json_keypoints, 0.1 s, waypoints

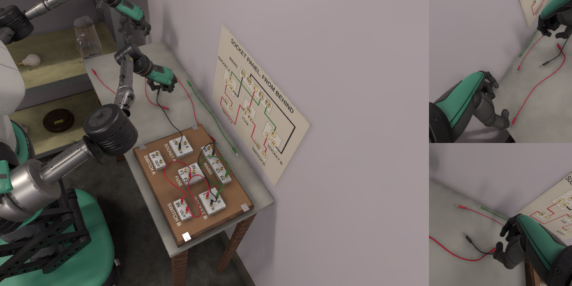R 607 112 79, 2 4 -100, 98 -20 1, 5, tips 17 32 106, 18 62 108, 6 43 74, -10 40 66, -22 39 60. L 604 368 140, 0 1 -100, -91 42 1, 37, tips 15 -11 113, 15 -82 113, 6 -43 74, -10 -40 66, -22 -39 60. Base. Camera 312 -644 900, 35 46 -82, 87 -48 10
{"right": {"points": [604.6, 107.1, 198.5, 594.7, 114.2, 78.5, 619.3, 109.0, 78.8], "thumb": [17.5, 32.4, 106.1], "index": [18.3, 61.8, 107.7], "middle": [6.5, 43.3, 74.4], "ring": [-9.8, 40.3, 66.2], "little": [-21.6, 39.1, 60.0]}, "left": {"points": [604.7, 367.6, 259.5, 578.5, 380.5, 139.7, 629.9, 356.4, 139.3], "thumb": [15.0, -10.9, 112.7], "index": [14.9, -82.3, 113.0], "middle": [5.9, -43.1, 74.2], "ring": [-10.0, -40.4, 65.9], "little": [-21.5, -39.2, 59.6]}, "base": [0.0, 0.0, 0.000]}

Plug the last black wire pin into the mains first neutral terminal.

{"right": {"points": [594.6, 152.1, 150.3, 587.6, 163.9, 30.4, 610.3, 152.7, 30.7], "thumb": [17.5, 30.6, 106.7], "index": [18.3, 61.9, 107.7], "middle": [6.3, 43.4, 73.5], "ring": [-10.6, 40.5, 65.8], "little": [-21.0, 39.1, 60.4]}, "left": {"points": [605.3, 367.7, 259.5, 578.3, 380.9, 139.8, 630.4, 356.5, 139.2], "thumb": [14.9, -11.0, 112.7], "index": [14.9, -82.4, 113.0], "middle": [6.1, -42.9, 74.2], "ring": [-10.1, -40.4, 65.6], "little": [-21.1, -39.3, 58.9]}, "base": [-0.1, 0.1, 0.001]}
